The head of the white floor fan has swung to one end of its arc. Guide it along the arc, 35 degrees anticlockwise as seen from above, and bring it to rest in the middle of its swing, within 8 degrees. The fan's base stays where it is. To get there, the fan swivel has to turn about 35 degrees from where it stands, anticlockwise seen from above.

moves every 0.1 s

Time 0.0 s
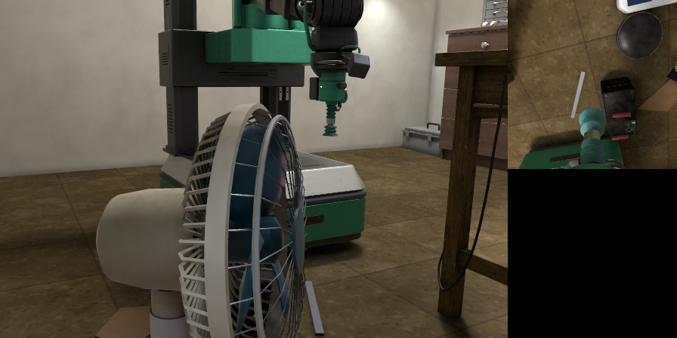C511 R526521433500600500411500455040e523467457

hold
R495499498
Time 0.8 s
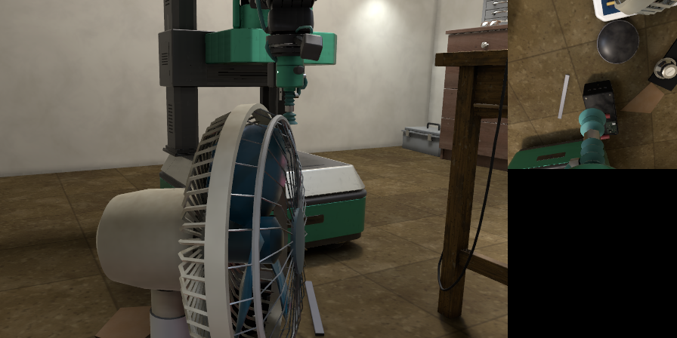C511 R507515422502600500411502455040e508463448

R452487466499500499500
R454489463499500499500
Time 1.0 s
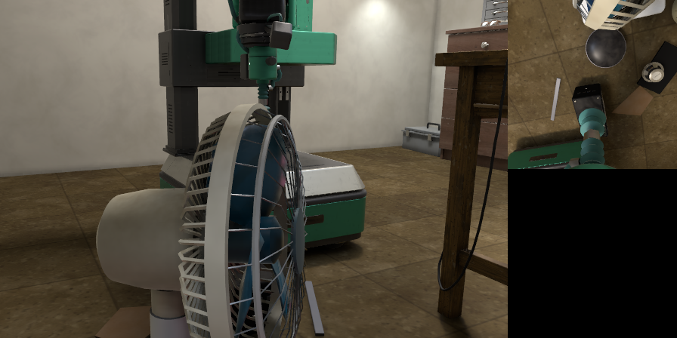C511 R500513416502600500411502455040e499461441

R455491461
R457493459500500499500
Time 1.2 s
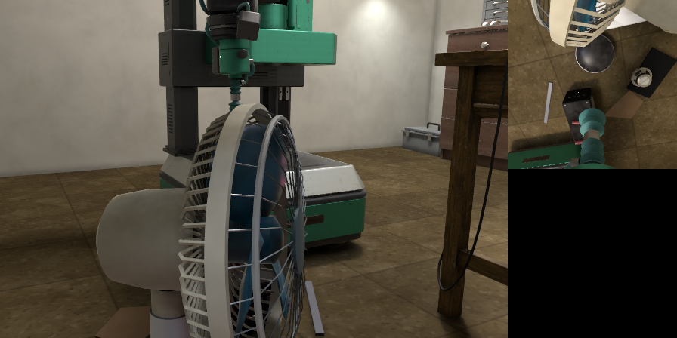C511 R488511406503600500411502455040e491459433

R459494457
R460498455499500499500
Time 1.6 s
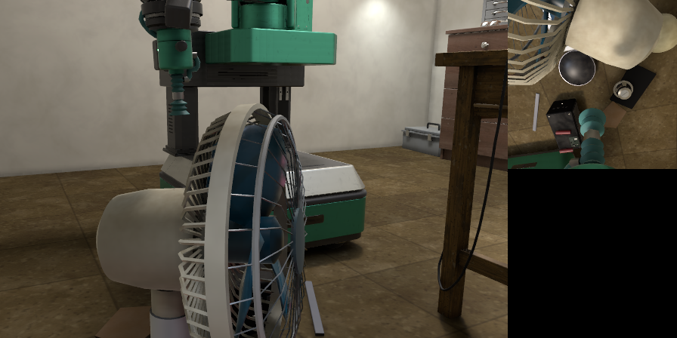C511 R472510388505600499411504455040e475459415

R471509459500500499500
R478511467
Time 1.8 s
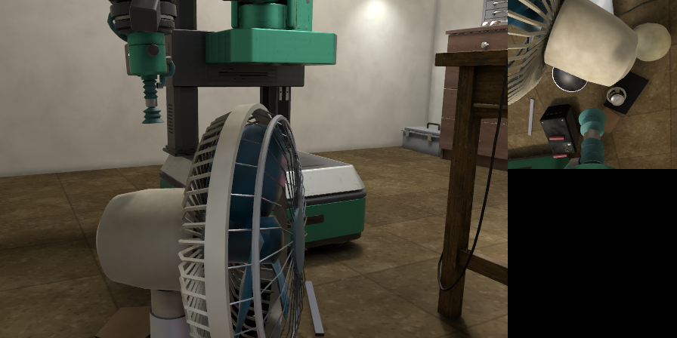C511 R466512380506600499411505455040e469460406

R484511474500500499500
R490509483
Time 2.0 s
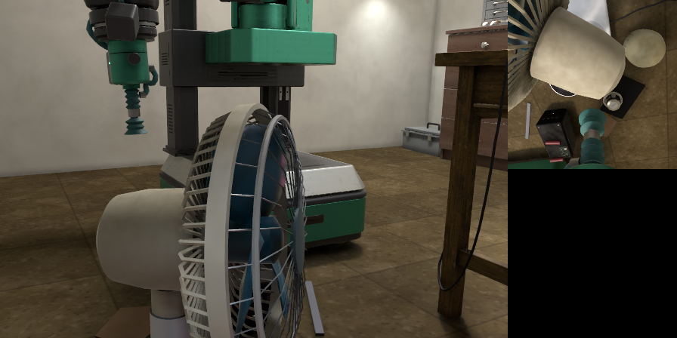C511 R464514376506600499411505455040e466462401

R493507490
R497504495499500500500
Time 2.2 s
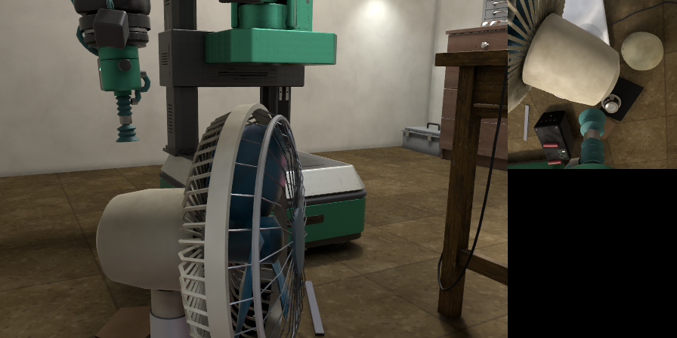C511 R463516373506600499411505455040e464464398

R499501498
hold
hold
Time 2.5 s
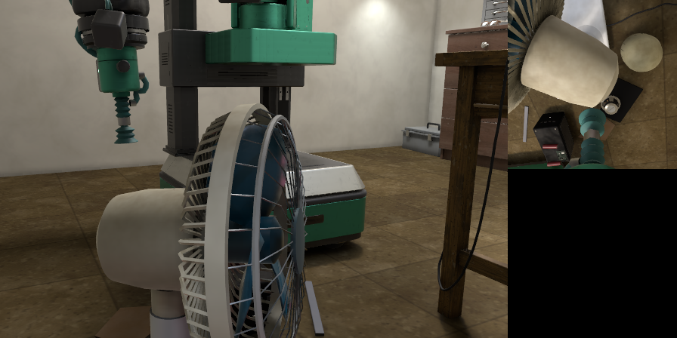C511 R462516373506600498411505455040e464464398

R501506500500500500460
R501513499
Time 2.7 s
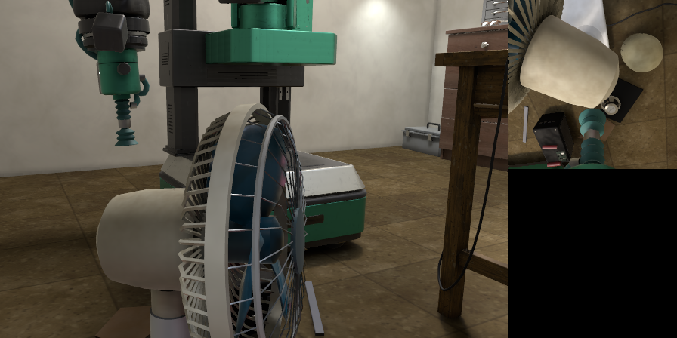C511 R463518373506600498411505455040e464465398

R502521499
R502524499
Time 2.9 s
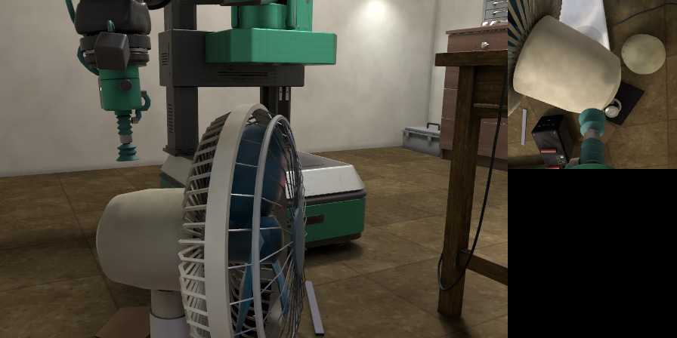C511 R463522373506600498411505455000e464468398

R502523500
R501518499
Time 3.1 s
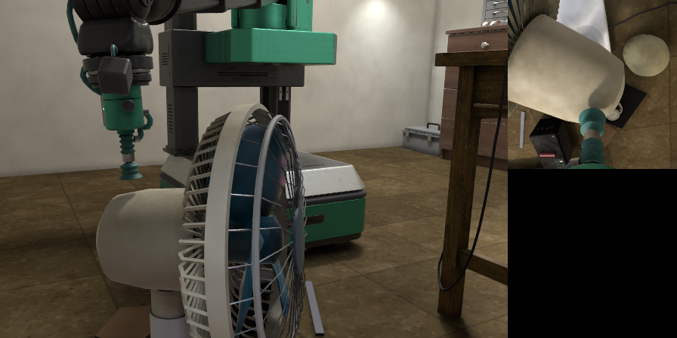C511 R463527372506600498411505455000e465473397

R501512499
R500508500
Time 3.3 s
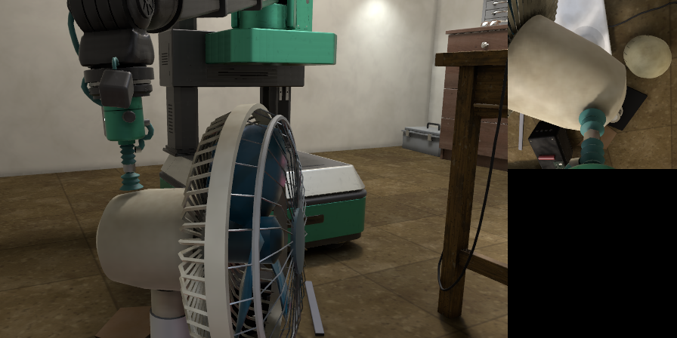C511 R463529372506600498411505455000e465475397

hold
hold
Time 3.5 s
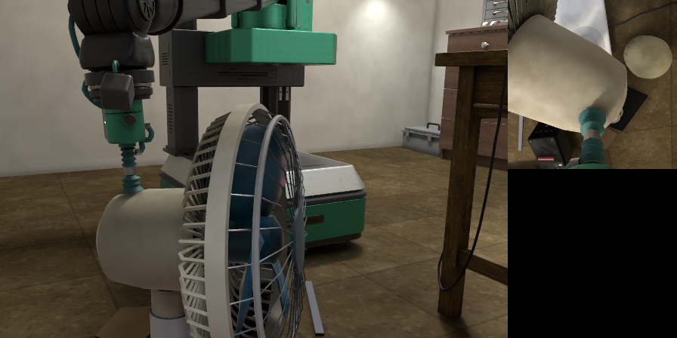C511 R463529372506600498411505455000e465476397

R500501500500498499500
R499501498500495499500
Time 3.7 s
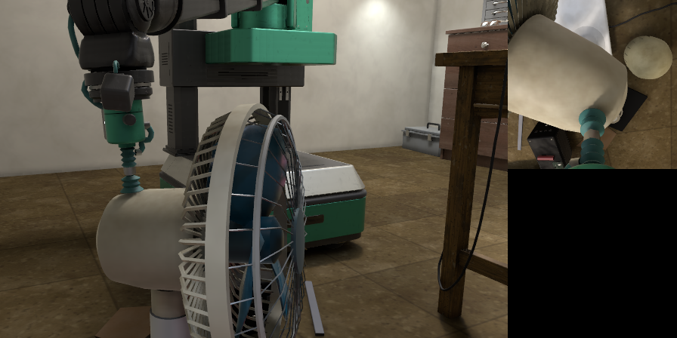C511 R463529372507600498411505454000e465476397

R499501497500491500500
R499501495500488500500
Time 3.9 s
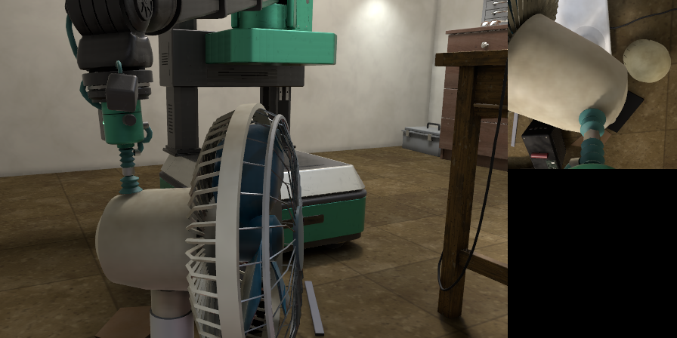C511 R463529371507600499415505447000e464476396

R499501494500485500500
R499501494500483500500
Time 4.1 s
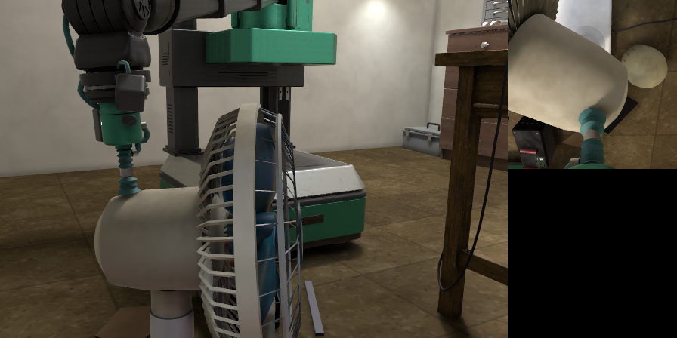C511 R463529370507600500422505438000e464476395

R499501493500483500500
R500501493500483500500
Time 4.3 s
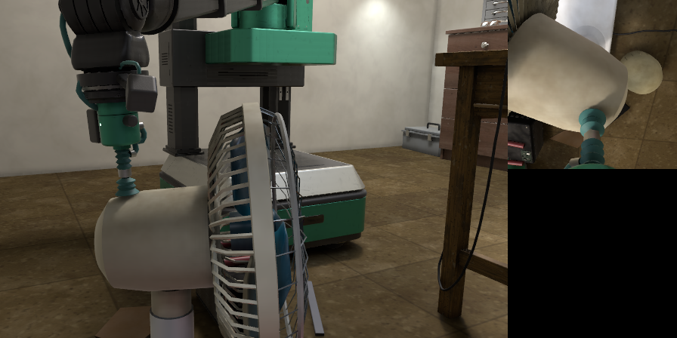C511 R463529369507600501430505429000e464476393

R500501493500482500500
R501501493500483500500
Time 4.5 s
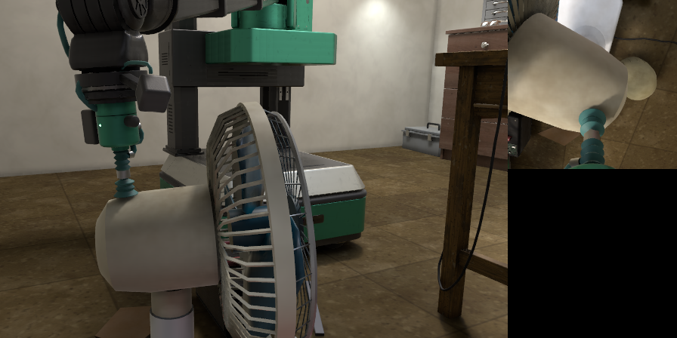C511 R463529368507600502440505420000e464476391

R501501494500485500500
R501501495500487499500
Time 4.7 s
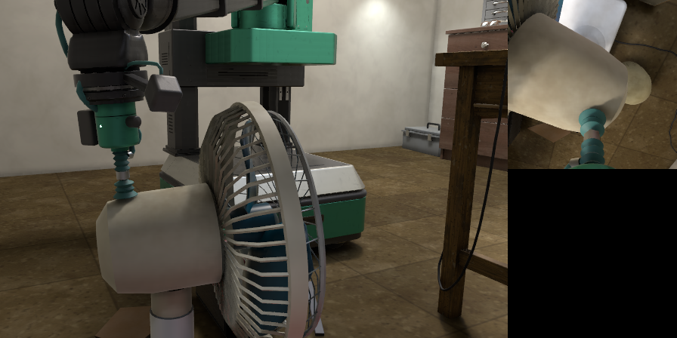C511 R463529367506600502446505416000e464476390

R501501496500491499500
R501501497500494500500
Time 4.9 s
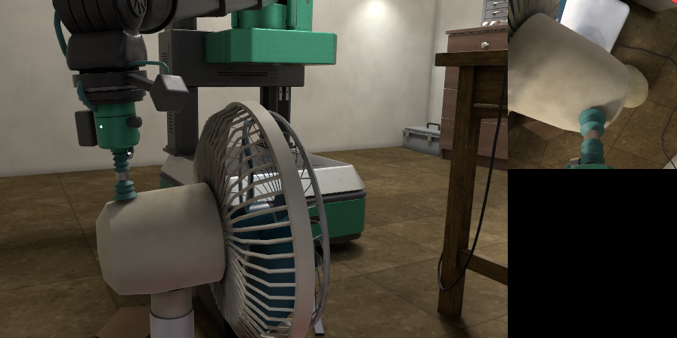C511 R463529366507600503453506412000e464476389

hold
R500501499
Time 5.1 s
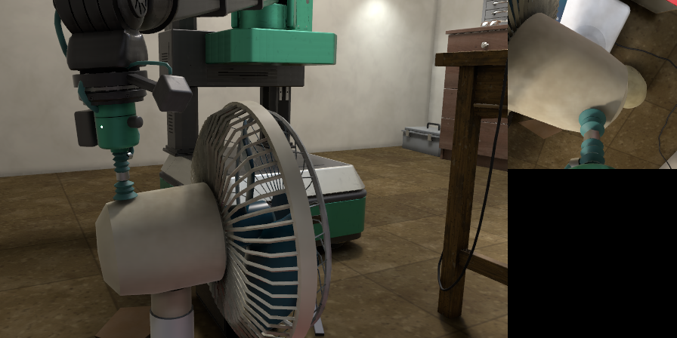C511 R463529366506600503455505411000e465476388

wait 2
R500501500500500500530
hold
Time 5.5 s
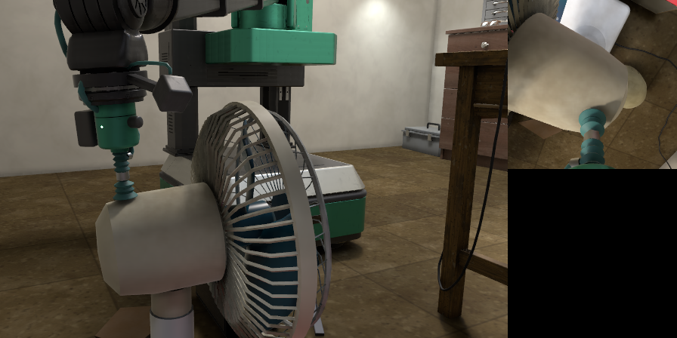C511 R463529366506600503455505411000e465476388

hold
hold
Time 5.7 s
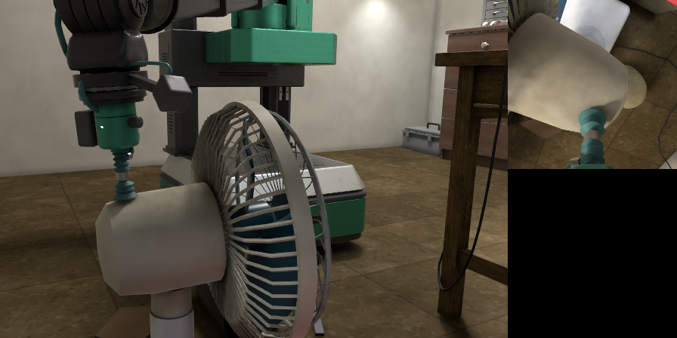C511 R463529366506600503455505411040e465476388

hold
R500500500
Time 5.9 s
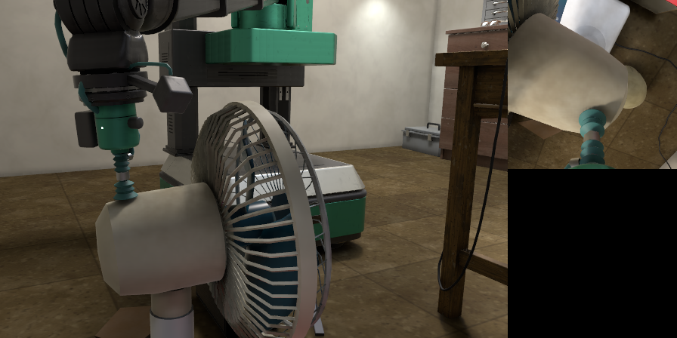C511 R463529366506600503455505411040e465477388

R500499500
R500498500
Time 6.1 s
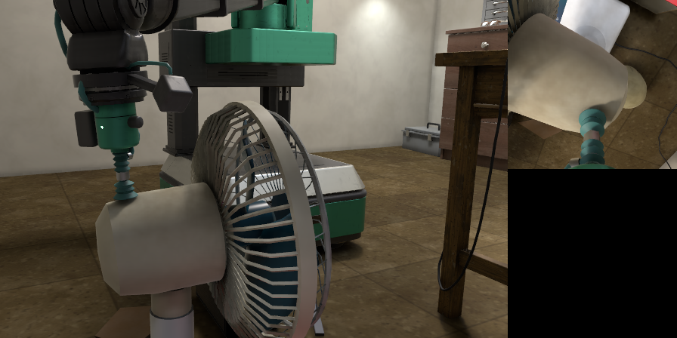C511 R463529366506600503455505411040e465476388

R500494500
R499488500
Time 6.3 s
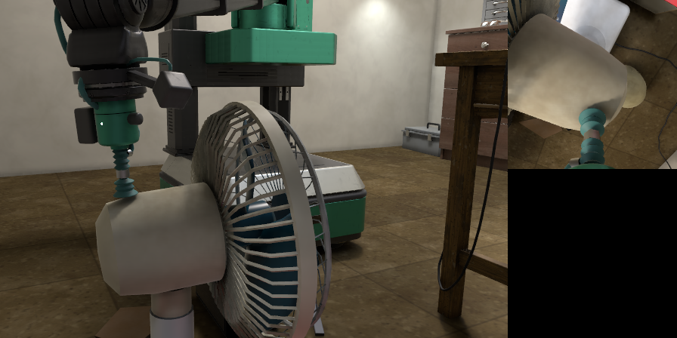C511 R463528366506600503455505411040e465476388

R498478499
R498468499
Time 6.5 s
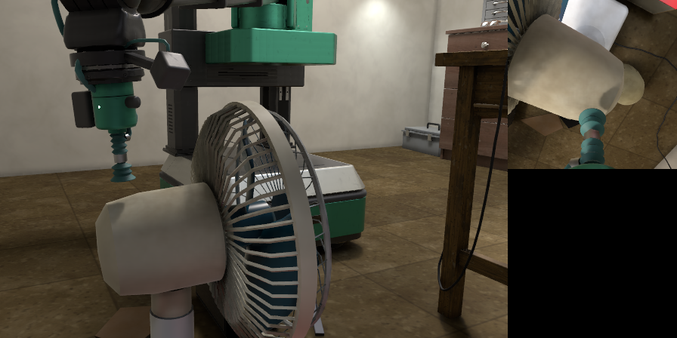C511 R463523365506600503455505411040e464472388

R498462499
R497460499
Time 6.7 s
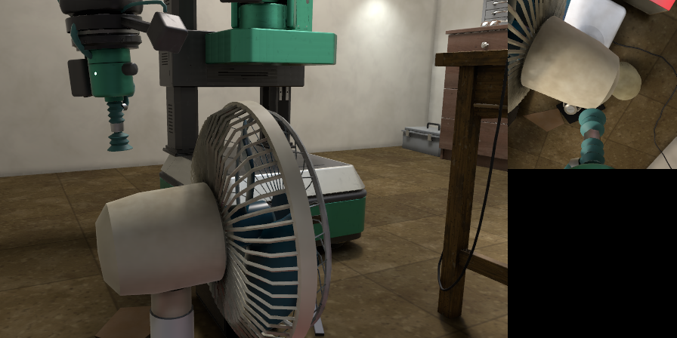C511 R463517365506600503455505411040e464465388

R497462499
R498469499
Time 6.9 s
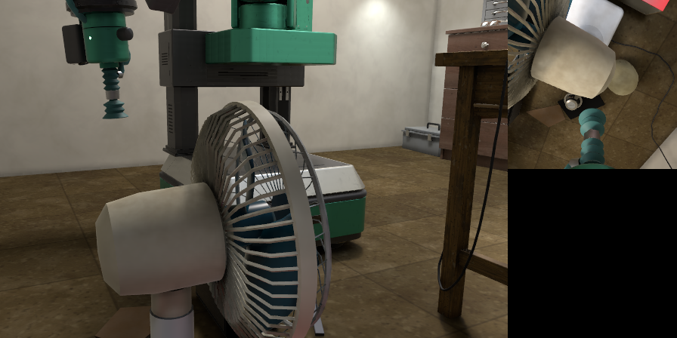C511 R462507365506600503455505411040e464458388

R499478500
R499487500
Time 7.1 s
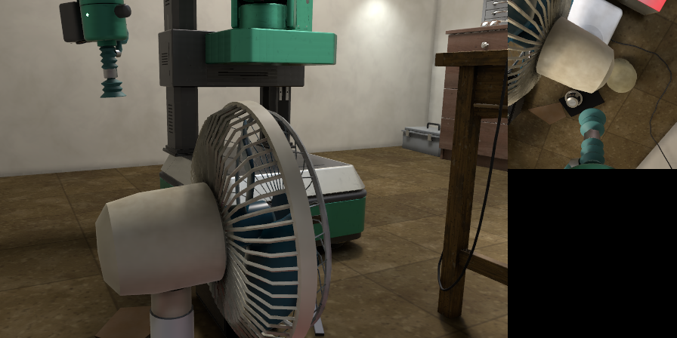C511 R462503365506600503455505411040e463453388

R499494500
hold
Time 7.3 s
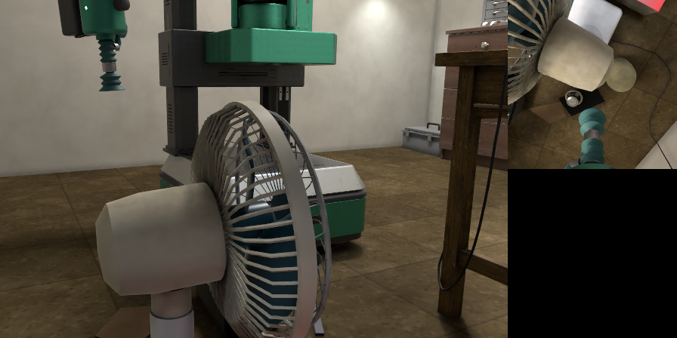C511 R462502365506600503455505411040e463452388

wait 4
R500499500
hold
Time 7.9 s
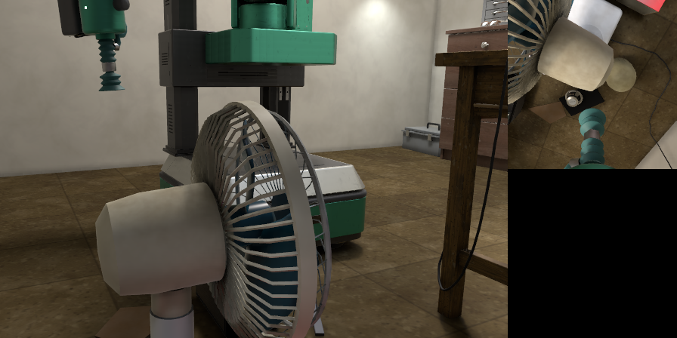C511 R462502365506600503455505411040e463452388

hold
hold
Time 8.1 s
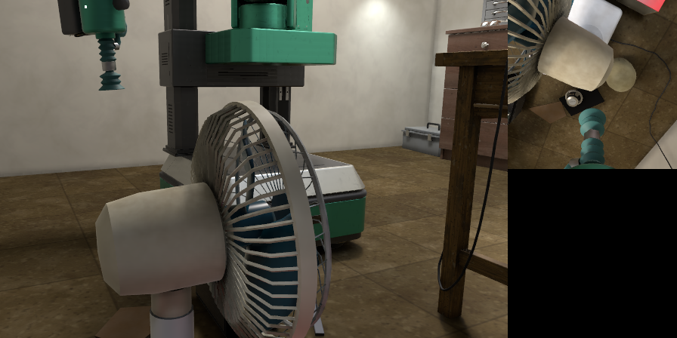C511 R462502365506600503455505411040e463452388

hold
hold
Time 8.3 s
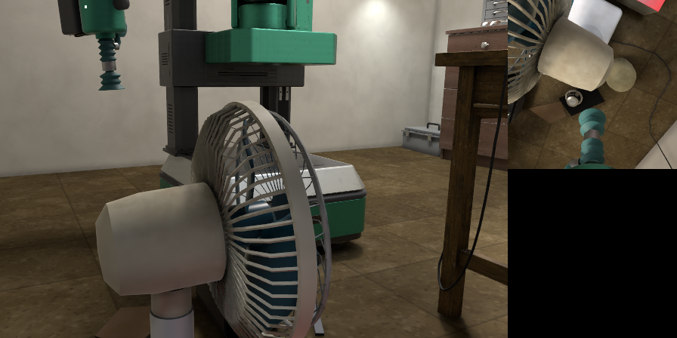C511 R462502365506600503455505411040e463452388

hold
hold
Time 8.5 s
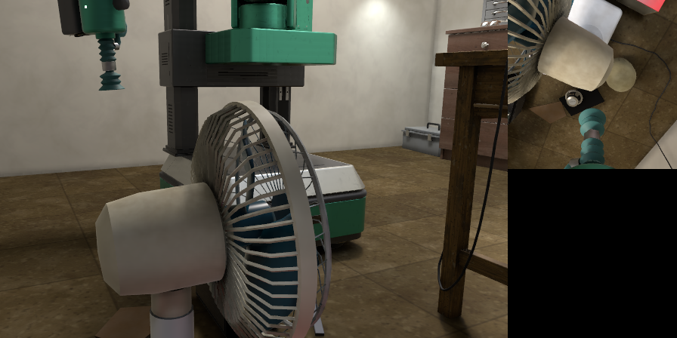C511 R462502365506600503455505411040e463452388

hold
hold
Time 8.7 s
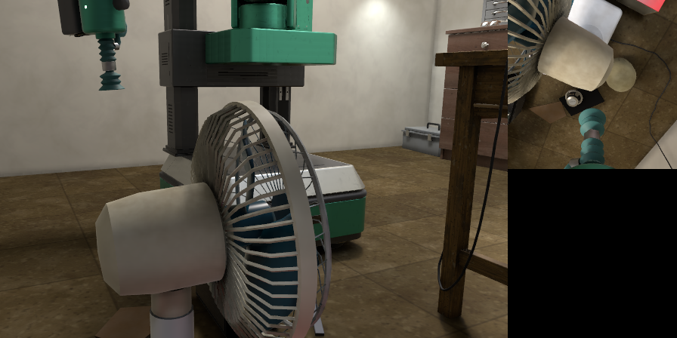C511 R462502365506600503455505411040e463452388

done
